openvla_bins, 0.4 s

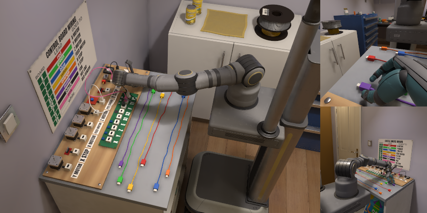R -38 -127 1582, 18 -5 98, 97 18 -17, 12, tips 12 22 104, 12 56 105, 5 37 62. Base. Camera 1960, 0 -68 -74

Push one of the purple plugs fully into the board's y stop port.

128 129 130 128 128 128 29 128 131 128 128 126 128 128 128 128 128 128 128
